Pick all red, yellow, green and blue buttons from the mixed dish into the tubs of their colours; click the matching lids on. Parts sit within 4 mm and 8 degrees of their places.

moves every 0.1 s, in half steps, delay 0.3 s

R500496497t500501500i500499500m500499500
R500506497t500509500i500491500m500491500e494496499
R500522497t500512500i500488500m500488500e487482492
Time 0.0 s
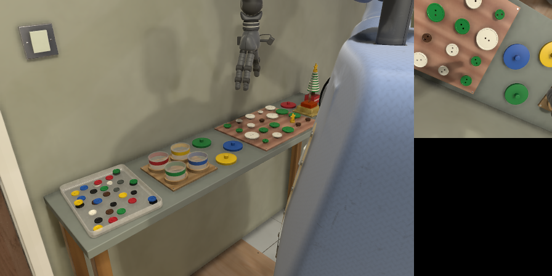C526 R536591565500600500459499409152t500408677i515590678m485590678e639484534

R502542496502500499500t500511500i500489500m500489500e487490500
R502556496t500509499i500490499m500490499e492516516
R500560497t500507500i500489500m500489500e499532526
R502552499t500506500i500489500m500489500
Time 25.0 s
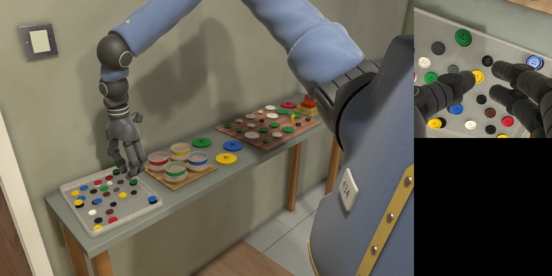C526 R432632468501600500581499442016t500480676i515519678m485518678e515488517

R450532473
R472532483
R490522493
R499508498
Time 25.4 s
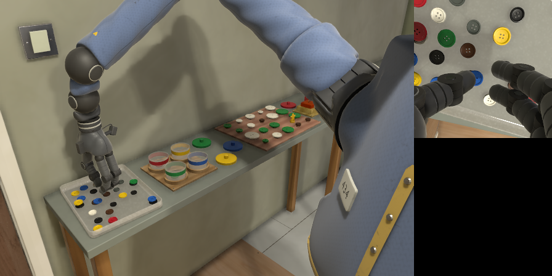C526 R415639458501600500582500443016t500480676i515519678m485518678e494489504

hold
hold
hold
R499508498
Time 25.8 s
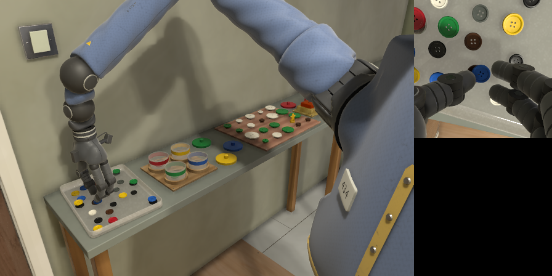C526 R413642457500600500582500443016t500480676i515519678m485518678e491491503

R498516497t500504500i500496500m500496500
R499518498i500495500m500495500
R500512497t500504500m500495500
R502504499t500504500i500495500m500495500
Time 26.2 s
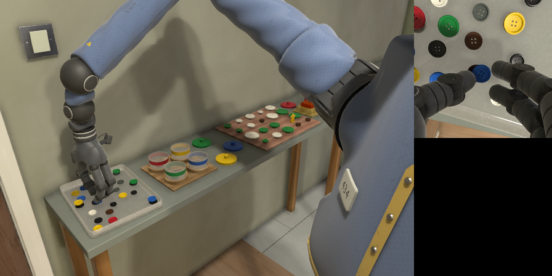C526 R413643457500600500582500443016t500480676i515519678m485518678e491491503

Rt500504500i500495500m500495500
Rt500504501i500495500m500495500
R502496499t500504500i500495500m500499500
R502486499t500504501i500495500m500501500
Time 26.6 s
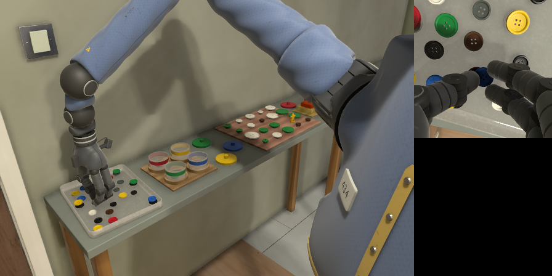C526 R413646457500600500582500443004t500486676i515512678m485513678e489493503

R504474499t500501499i500498499m500498499
R508456501t500504498i500496498m500495498
R514448505t500505497m500493498
R512462503i500497498
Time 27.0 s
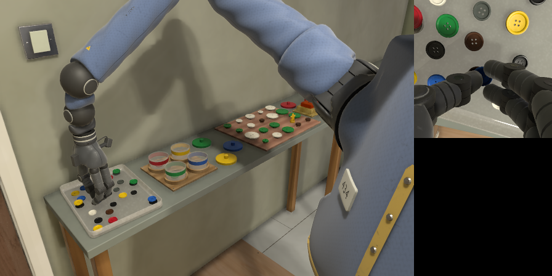C526 R413644457500600500582500443000t500488677i515509679m485512679e490491503

hold
hold
hold
hold
